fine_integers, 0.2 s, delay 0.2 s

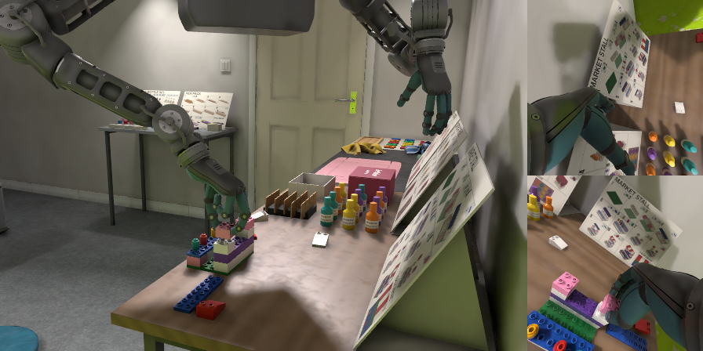R 331 -150 100, 0 0 -100, 67 74 0, 25, tips 15 27 124, 25 67 125, 7 67 125, -10 44 55. L 302 305 308, -46 0 -89, -89 0 46, 96, tips 15 12 123, 21 -106 124, 4 -106 125, -13 -107 122. Base. Camera 1121 -364 390, -91 34 -22, 34 94 2
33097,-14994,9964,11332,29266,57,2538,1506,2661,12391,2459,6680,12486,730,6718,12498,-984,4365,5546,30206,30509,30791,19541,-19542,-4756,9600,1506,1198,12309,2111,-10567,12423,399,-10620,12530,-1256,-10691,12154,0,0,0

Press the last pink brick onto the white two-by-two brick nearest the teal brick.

32904,-15313,9732,11460,29216,57,1080,1819,5870,11087,2181,4954,11897,583,4946,11782,-983,4370,5542,30187,30518,30791,19543,-19545,-4769,9600,1504,1198,12309,2112,-10566,12424,399,-10620,12530,-1256,-10691,12154,-8,7,-1
